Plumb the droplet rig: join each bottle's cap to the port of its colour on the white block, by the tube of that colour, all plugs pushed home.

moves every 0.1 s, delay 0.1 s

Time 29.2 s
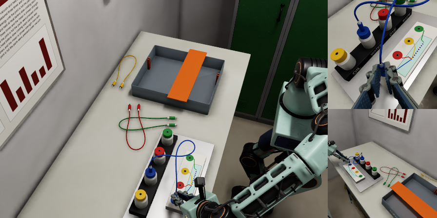C548 R511754381464570561586500552011e604663377

hold
hold
R499503500
R498507501500500499500
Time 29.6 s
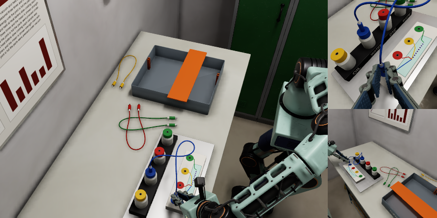C548 R511754381464570561586500552011e604663377

R499508501
R500506500
R500505499
R500505500
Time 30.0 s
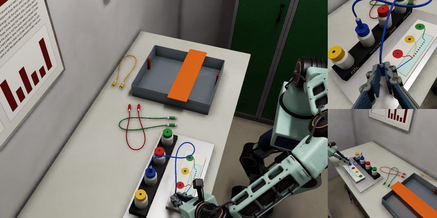C548 R511756381464571561586499552011e603665377

R500506500500502500500
R500506500499504499500
R500508500499506499500
R500510500498506499500
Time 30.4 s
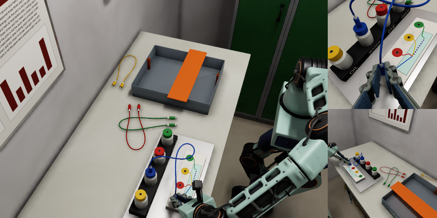C548 R511758381467571562588499548011e602667377

R500512500498506498500
R500515500498507498500
R500516500498507498500
R501517500497507498500
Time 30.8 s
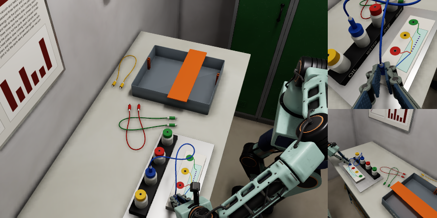C548 R510759381473571565592499539011e597671377

R501518500497507497500
R501519500497506497500
R501519500497506498500
R501515500498506498500
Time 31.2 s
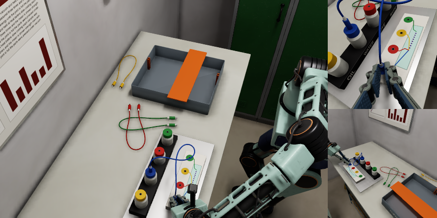C548 R510760381480571567595499530011e592675378

R500510500499504499500
R500504500500502500500
R500500500
R500498500500501500500
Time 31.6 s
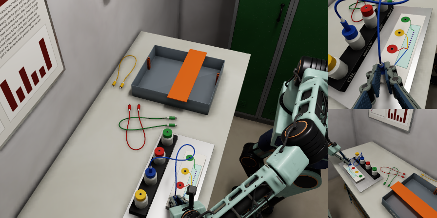C548 R510760381482571569597499526011e589677378

R500497500
hold
hold
R500500500500500500500
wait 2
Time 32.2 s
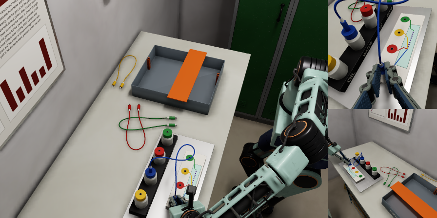C548 R510760381483571568597499526011e589677379

hold
R500500500500500500510
hold
hold
R501500500
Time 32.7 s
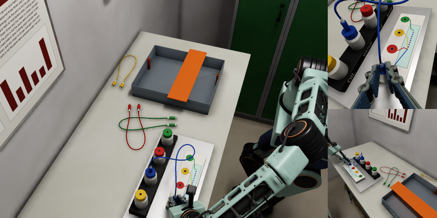C548 R510760381483571568597499526020e589677379

R501496498
R502486491
R503473485
R504460483501499499500
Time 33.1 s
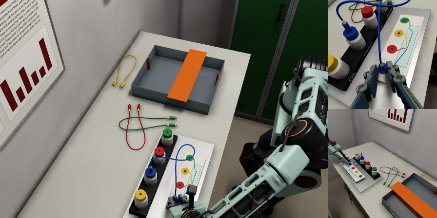C548 R510757379483571568597499526021e589676379

R503454488502495495500
R499455500503489488500
R495460512505483481500
R493471520506480477500
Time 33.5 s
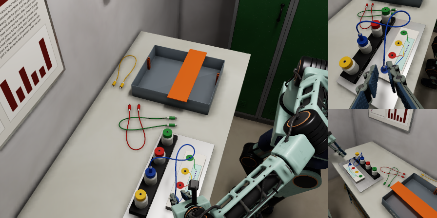C548 R511738375483571568593490534021e589668381

R491480524506479476506
R490486529506479476500
R489489532506479476500
R488492535505478475500
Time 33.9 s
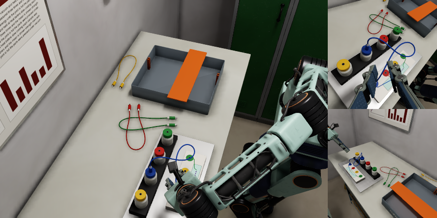C548 R507728385486571569569457558028e587657386

R487494539504478476500
R487496542504479476500
R487498543504479477500
R485501544504480477500
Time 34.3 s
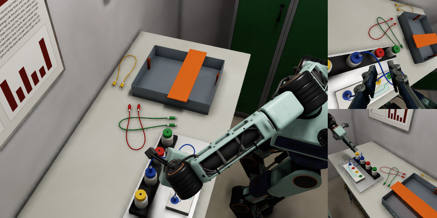C548 R502725402490571570527435571027e582648394

R485503546503480477500
R484505547503480478500
R485505548503480478500e486492519
R485507548502481478500
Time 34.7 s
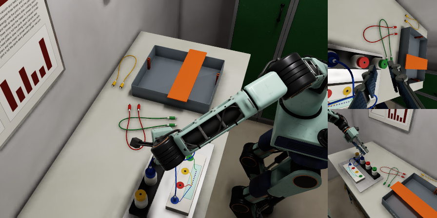C548 R496726423493571570481430569027e576642404

R484509548502481479500
R484511548502481479500
R485513548502481479500
R485514548501481479500
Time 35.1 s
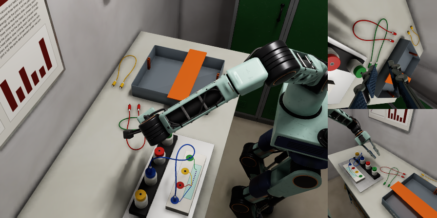C548 R489730444496571570441442556027e568641413

R485515547501481479500
R485517546501481479500
R485520545501481479500
R485522546500481480500
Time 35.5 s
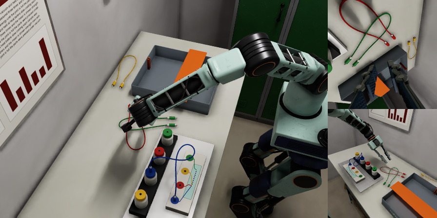C548 R483737465499571571412466534027e559643424

R485526547500482481500
R485532545500485484500
R487537540500489488500
R490537530500493493500
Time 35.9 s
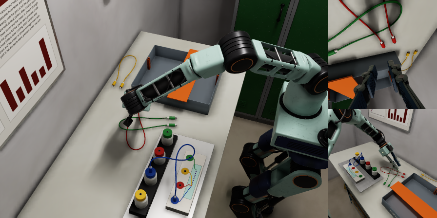C548 R477749486502571571401493510027e549651435

R494532519
R497526509
R499517503
R500508501
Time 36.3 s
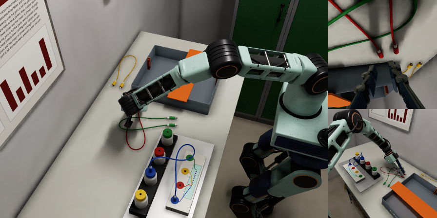C548 R474763495503571571400500504027e542661440

hold
hold
hold
R500500499
R500503499500498500500
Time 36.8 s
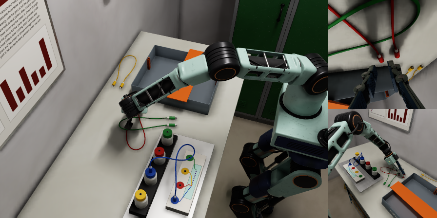C548 R474765496502571571400500504027e542663440

R500505499
R500505499500498500500
R500506499500498500500
R500506499
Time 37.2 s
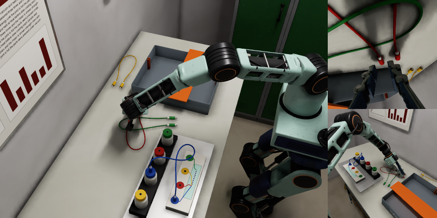C548 R474767495500571571400500501027e542663439

R500506500500499500500
R500506500
R501506500
R500505500
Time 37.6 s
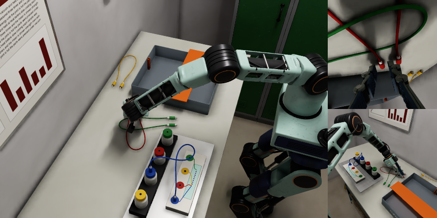C548 R474769495499571571400500499027e542664439

R500505500
R500500500
hold
hold
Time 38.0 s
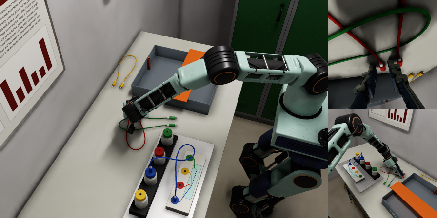C548 R474770495499570571400500499027e542665439

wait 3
R500500500500500500472
hold
hold
R499500500
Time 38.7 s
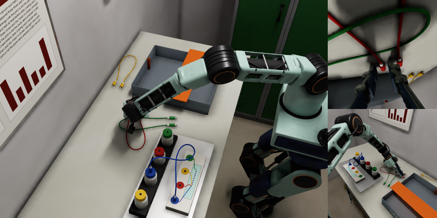C548 R474770495499571571400500499022e542665439

hold
R500500500
hold
hold
